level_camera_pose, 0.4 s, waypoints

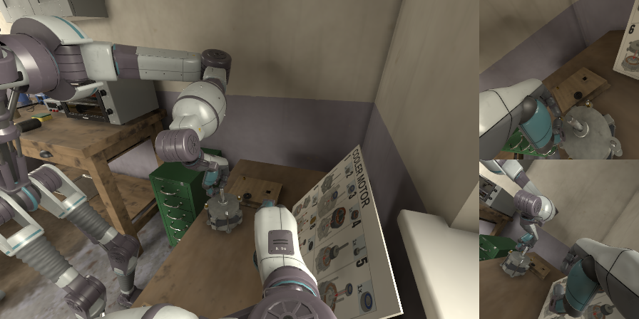R 46 366 295, 7 82 56, 10 -57 82, 19, tips 24 31 133, 25 86 135, 8 54 93. L -91 458 576, 0 100 0, -44 0 -90, 0, tips 24 -45 134, 27 -70 136, 9 -54 93. Base. Camera 535, -2 51 86, 100 4 0
R511591324507582556510443582019t500500500i500500500m500500500 L477614394500600500456500410000t500500500i500500500m500500500 B500500500

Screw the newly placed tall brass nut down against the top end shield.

R512591324t500499500m500501500 L477615394500600500429500430000t501498498i500503498m500500496
